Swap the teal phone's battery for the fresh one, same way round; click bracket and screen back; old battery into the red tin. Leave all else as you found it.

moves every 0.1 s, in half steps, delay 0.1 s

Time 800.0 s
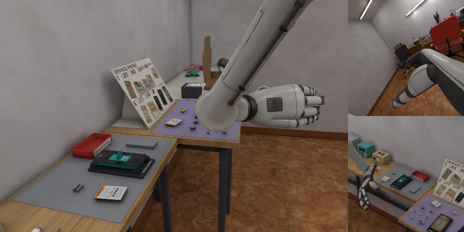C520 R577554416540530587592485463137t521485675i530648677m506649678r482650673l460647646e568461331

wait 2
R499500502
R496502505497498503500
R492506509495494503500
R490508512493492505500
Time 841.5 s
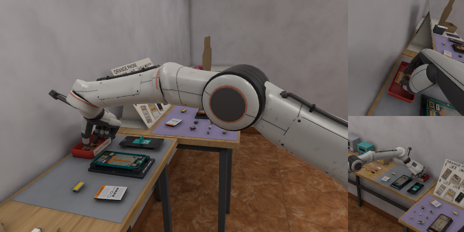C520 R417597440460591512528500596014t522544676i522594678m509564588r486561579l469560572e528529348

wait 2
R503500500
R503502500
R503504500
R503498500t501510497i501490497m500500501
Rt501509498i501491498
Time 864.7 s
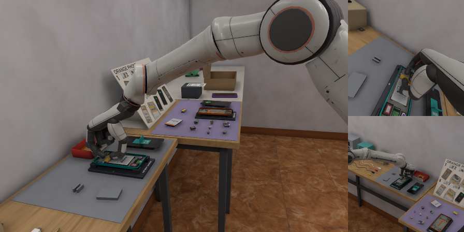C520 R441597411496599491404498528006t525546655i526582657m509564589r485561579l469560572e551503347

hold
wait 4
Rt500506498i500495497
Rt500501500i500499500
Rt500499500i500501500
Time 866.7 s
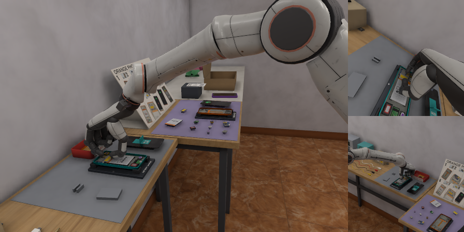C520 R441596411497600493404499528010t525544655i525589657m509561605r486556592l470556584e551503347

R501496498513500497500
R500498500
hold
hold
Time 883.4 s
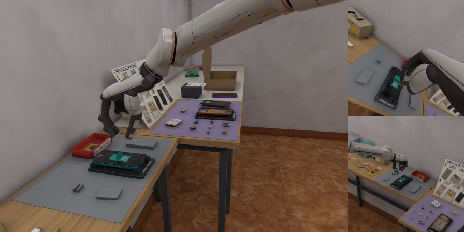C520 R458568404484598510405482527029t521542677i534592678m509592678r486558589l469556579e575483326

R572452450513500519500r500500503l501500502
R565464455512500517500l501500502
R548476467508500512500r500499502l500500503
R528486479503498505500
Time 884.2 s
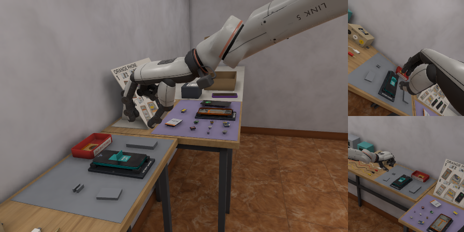C520 R476555391466591524411460523031t521541677i534592678m509593678r486557594l469556584e600479303

hold
hold
hold
hold
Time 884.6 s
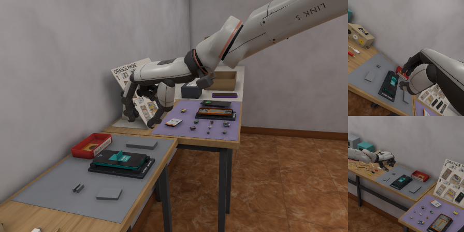C520 R476555391466591524411460523031t521541677i534592678m509593678r486557594l469556584e599479303

hold
hold
hold
hold
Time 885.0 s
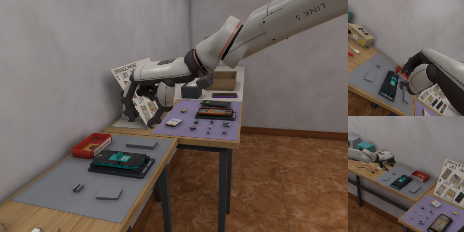C520 R476555391466591524411460523031t521541677i534592678m509593678r486557594l469556584e599479303

hold
hold
hold
hold
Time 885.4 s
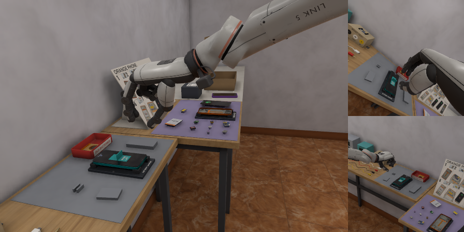C520 R476555391466591524411460523031t521541677i534592678m509593678r486557594l469556584e599479303

done
